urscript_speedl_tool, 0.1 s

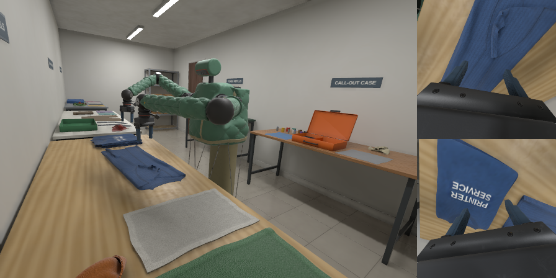R -663 272 1610, -2 100 -4, 96 1 -29, 80. L -355 283 1104, 0 100 0, -48 0 -88, 80. Base. Camera 1264, 1 24 97, 100 -6 0

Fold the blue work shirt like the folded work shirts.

speedl(in_tool([0.043, -0.008, 0.032, -0.06, -0.05, 0.33]), a=5) # right
rq_move(70) # right
speedl(in_tool([0.000, 0.000, 0.000, 0.00, 0.00, 0.00]), a=5) # left
rq_move(70) # left
set_base([0.000, 0.000, 0.00])
